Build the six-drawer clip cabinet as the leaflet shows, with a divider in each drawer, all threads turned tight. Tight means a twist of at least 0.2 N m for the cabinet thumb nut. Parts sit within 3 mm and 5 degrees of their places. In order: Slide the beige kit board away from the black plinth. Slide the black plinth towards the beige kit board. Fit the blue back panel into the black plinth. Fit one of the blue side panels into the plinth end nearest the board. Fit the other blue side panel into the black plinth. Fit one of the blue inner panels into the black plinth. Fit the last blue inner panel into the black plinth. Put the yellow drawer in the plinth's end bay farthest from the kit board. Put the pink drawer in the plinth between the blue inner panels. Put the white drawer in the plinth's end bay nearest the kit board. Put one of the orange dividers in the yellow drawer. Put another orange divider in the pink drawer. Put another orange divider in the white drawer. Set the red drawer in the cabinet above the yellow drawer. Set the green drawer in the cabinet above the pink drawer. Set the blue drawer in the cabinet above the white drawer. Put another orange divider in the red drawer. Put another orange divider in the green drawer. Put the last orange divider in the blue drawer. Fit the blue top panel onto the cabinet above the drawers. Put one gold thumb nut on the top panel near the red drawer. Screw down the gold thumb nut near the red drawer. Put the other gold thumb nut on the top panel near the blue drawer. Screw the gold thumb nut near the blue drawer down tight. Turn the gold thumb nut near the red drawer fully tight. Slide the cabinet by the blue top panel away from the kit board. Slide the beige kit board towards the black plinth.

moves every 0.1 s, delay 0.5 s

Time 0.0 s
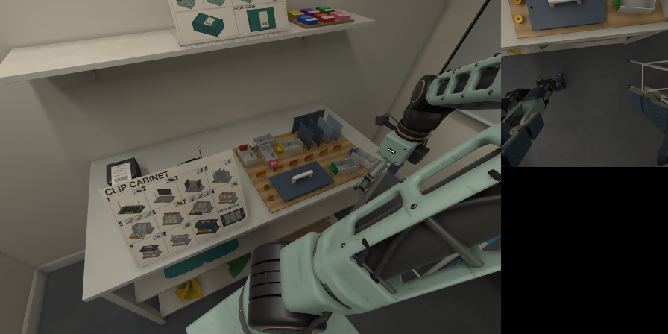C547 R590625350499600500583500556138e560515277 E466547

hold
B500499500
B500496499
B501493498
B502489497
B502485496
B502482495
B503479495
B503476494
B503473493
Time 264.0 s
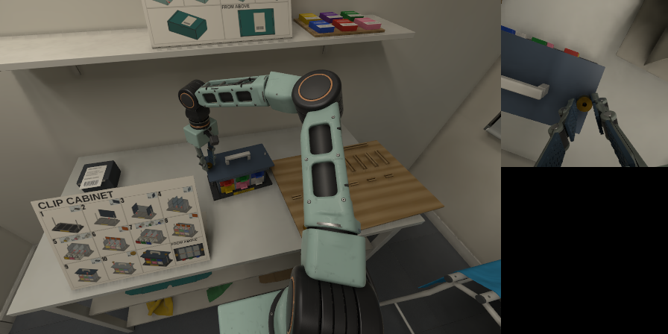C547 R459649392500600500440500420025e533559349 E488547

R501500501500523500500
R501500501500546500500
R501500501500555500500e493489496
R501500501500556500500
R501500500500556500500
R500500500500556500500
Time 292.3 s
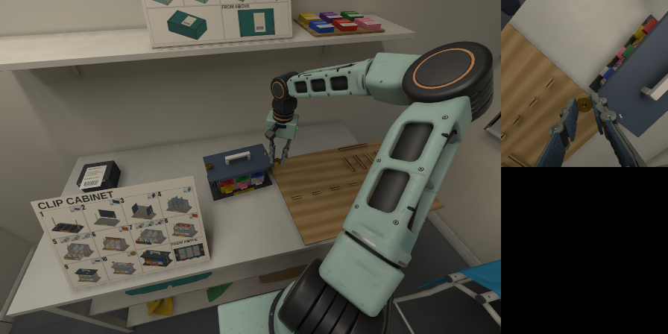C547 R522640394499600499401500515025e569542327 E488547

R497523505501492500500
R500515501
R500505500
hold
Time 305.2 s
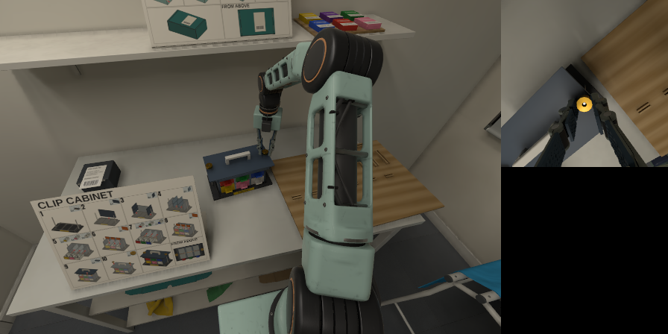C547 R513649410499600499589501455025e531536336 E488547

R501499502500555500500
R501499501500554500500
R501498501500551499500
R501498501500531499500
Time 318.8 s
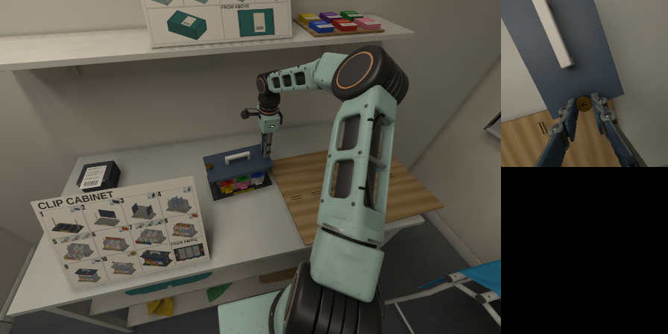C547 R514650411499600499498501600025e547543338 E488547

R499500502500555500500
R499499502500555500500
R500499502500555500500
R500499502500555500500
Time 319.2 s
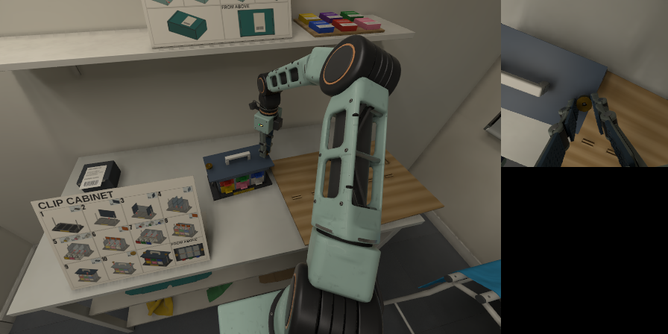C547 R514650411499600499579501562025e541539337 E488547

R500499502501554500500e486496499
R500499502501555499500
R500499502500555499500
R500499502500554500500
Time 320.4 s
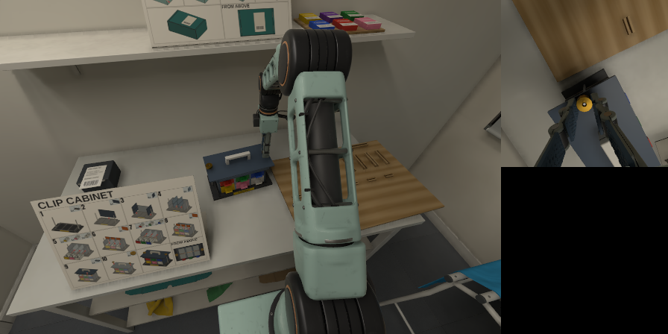C547 R513650411499600499478499403025e521535335 E488547

hold
R501499501500500500511
hold
hold
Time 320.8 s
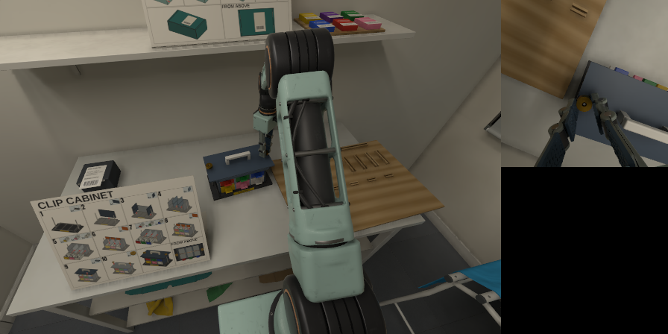C547 R513650411500600499442499419025e516535335 E488547

R499499499
R499500499500486500500
R500501499500463500500
R501501499500447500500
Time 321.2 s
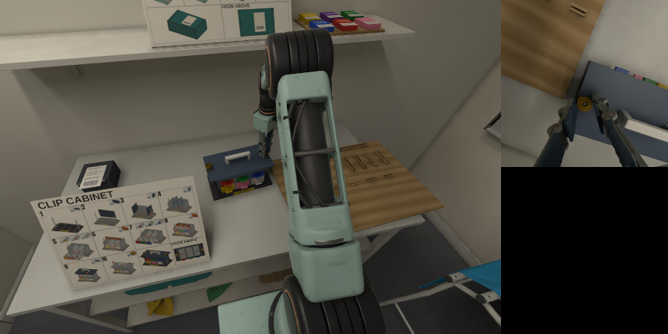C547 R514650411500600499441499419037e516535335 E488547

R501501500500442500500e520500502
R500500500500441500500
R500500500500441500500
R500501500500441500500
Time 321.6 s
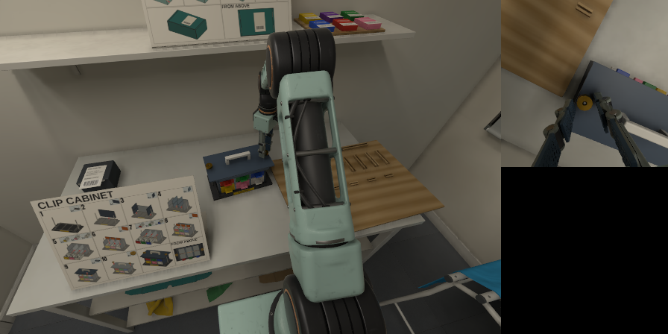C547 R513650411500600500464499407036e518535335 E488547

R501501500500441500500
R501500500500441500500
R500500500500441500500e520505502
R500500500500441500500
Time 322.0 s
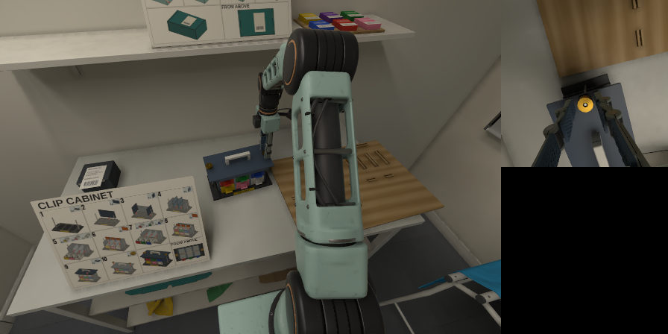C547 R513650411500600500549500413036e526535336 E488547

R500500500500441500500
R500500500500441500500
R500501500500440500500
R500501500499441500500
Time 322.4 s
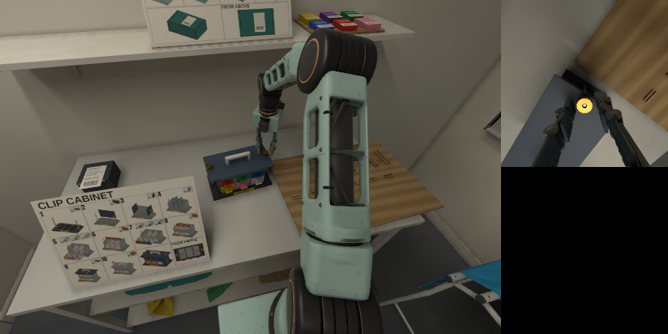C547 R513650411500600500599500483036e534537337 E488547

R500500499499441500500e517510503
R499500500500441500500
R500500500500442500500
R500500500500441500500
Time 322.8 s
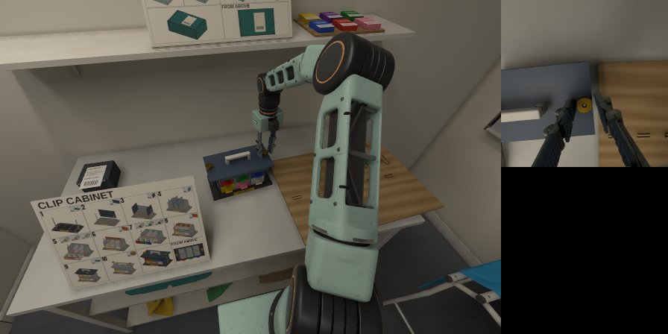C547 R514650411499600500575501566036e541539337 E488547

R500500500500442500500e516511502
R500500500500442500500
R500501500500441500500
R500501500500442500500
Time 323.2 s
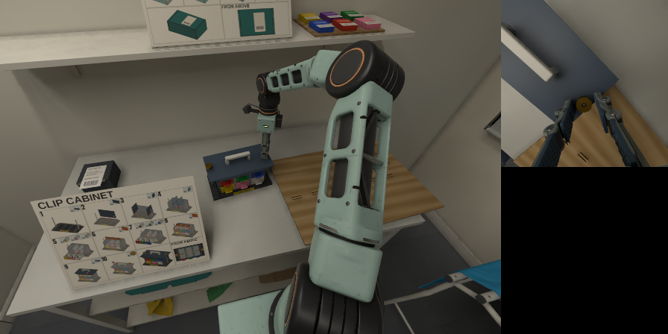C547 R513650411500600499496501600036e547543339 E488547

R499500500500440500500
R500500499500441500500e513513502
R500500500500441500500
R501500500499454500464
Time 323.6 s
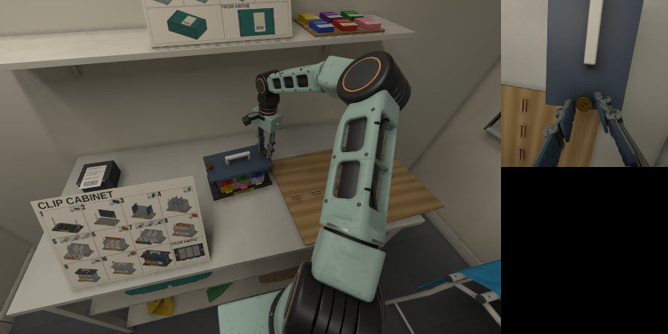C547 R514650411500600499421501561036e553548339 E488547

R500500500500478500500
R499501500500495500500
R500500500
hold
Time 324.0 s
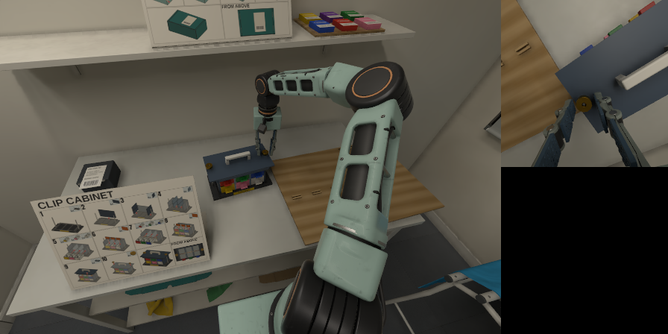C547 R513649411500600500405500468036e558553340 E488547

hold
hold
hold
R500500500500513500500
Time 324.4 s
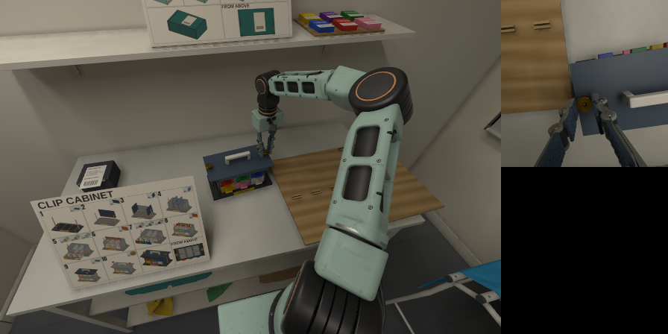C547 R513650411500600500409500458025e559554340 E488547

R500500500500526500500
R500500500500531500500
R500500500500532500500e497496499
R500500500500532500500
R500500500500532500500
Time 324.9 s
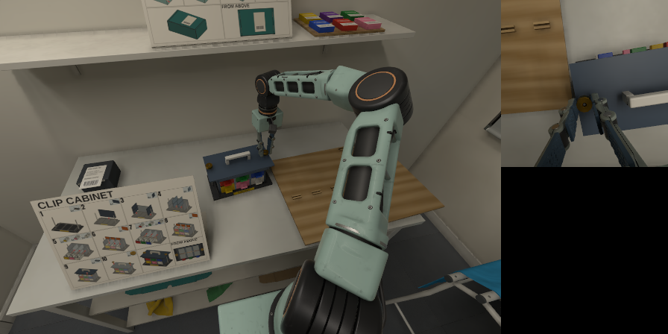C547 R513650411500600500406500465025e558553340 E488547

R500500500500531500500
R500500500500531500500
R500500500500532500500
R500499500500532500500
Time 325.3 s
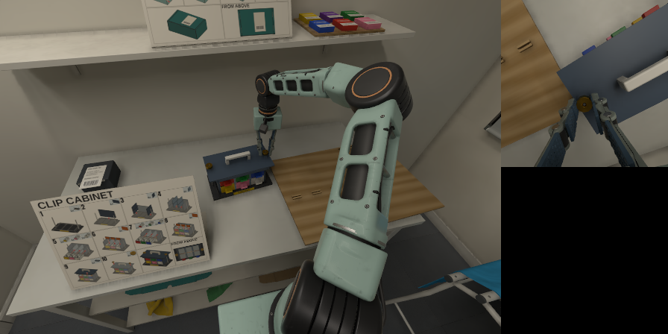C547 R513650411500600499400500506025e556551340 E488547

R500499500500532500500
R500499500500532500500
R499499500500532500500e495495499
R499499500500532500500
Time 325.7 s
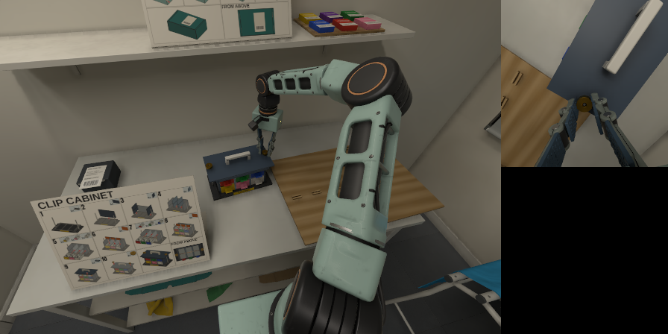C547 R513650411500600499417500556025e553548339 E488547

R499499500500532500500
R499499501500531500500
R499499501500524500500
R500500500500491500500
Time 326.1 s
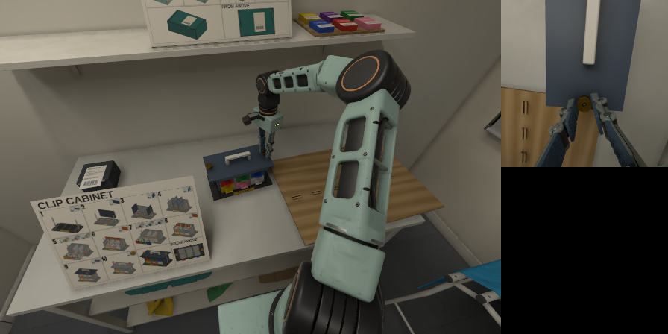C547 R514650411499600499453501588025e551546339 E488547

hold
hold
hold
hold
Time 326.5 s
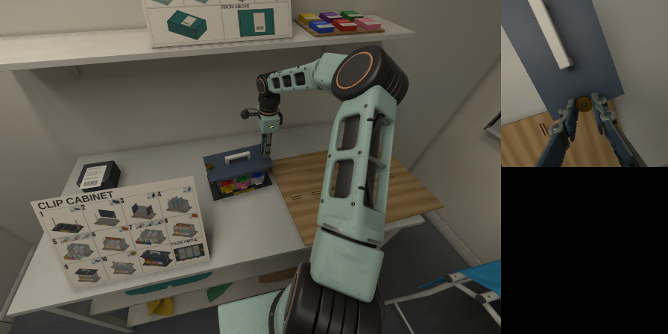C547 R513650411499600499492501600025e548544339 E488547

R500500500500499500513
hold
hold
hold
hold
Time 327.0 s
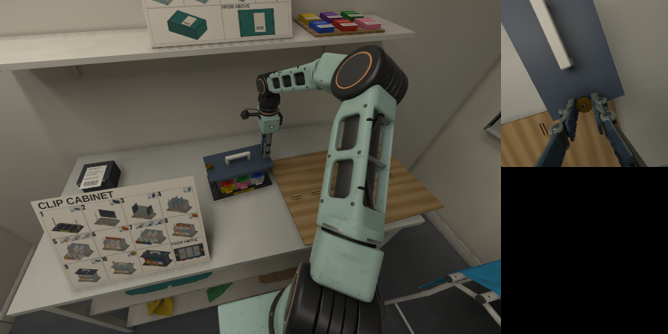C547 R513650411499600499479501598025e549544339 E488547

hold
hold
R500487500
R498475499500498500504
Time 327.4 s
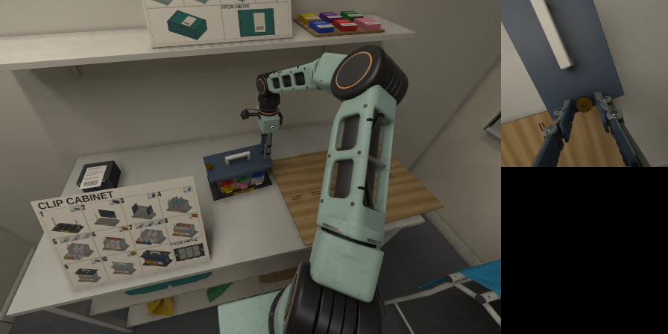C547 R513650411499600499478501598038e549544339 E488547

R484473494500489500500
R468480489500479500500
R455488485500471500500
R450495483500467500500e487500503
R447498482500465500500e485504506
R448499482500466500500e483505507
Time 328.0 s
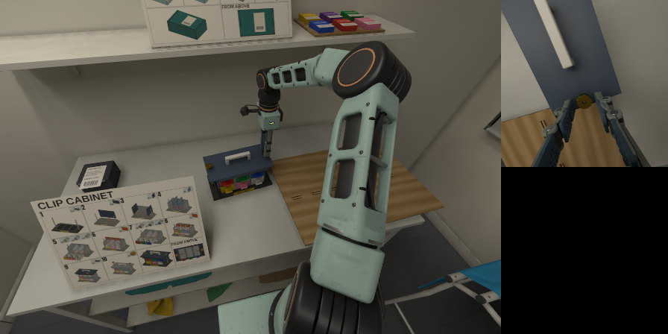C547 R512643410499600499475501597042e548541337 E488547

R449499482500466500500
R448500482500466500500
R449501482500467500500
R454504484500470501500
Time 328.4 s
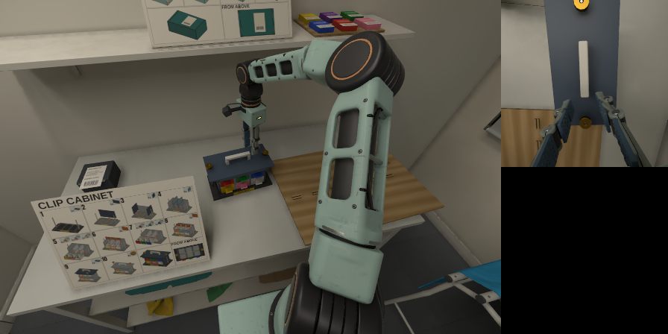C547 R493639404500600499435500576042e542540337 E488547

R469512489500479501500
R485518495500490500500
R495514498500496501500
R499505500500499501500
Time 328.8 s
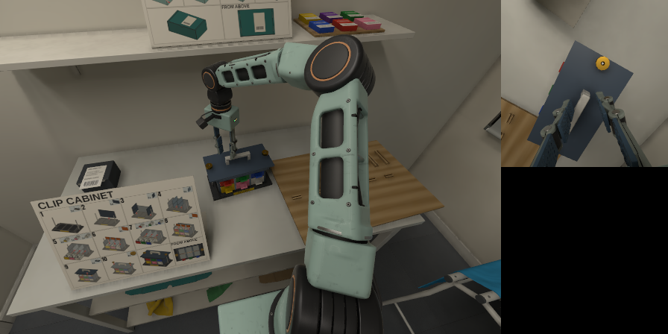C547 R471638396500600499406501535042e532542341 E488547

R501500500
hold
R500500500500501500500
R500504501500502500500
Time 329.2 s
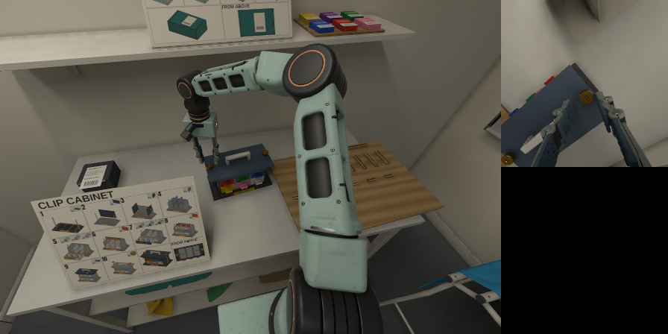C547 R459644392500600499400500509042e527546343 E488547

R500509501500504500500
R499512500
R500511500
R500506500
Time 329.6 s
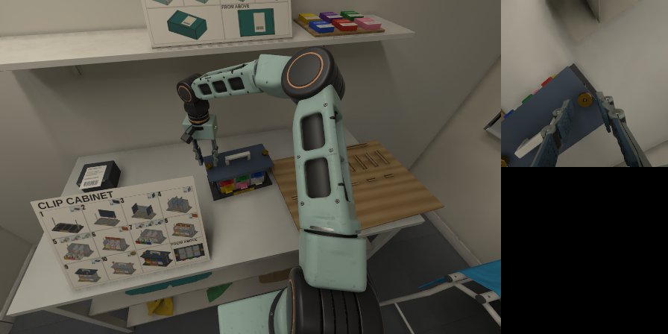C547 R459644392500600499400500509042e527546343 E488547

hold
hold
R500500500500500500460
R500500500500500500460
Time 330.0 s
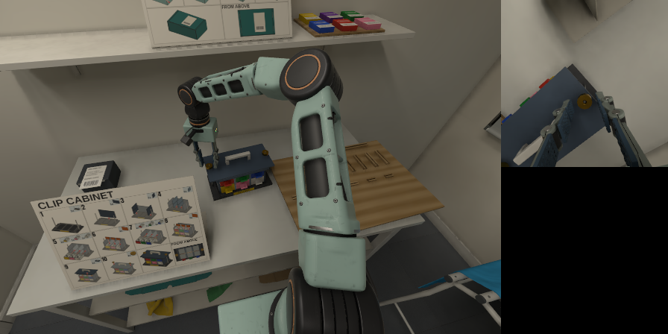C547 R459649392500600499401500512042e526548344 E488547

R500500500500500500460
R500500500500500500466
hold
hold
hold
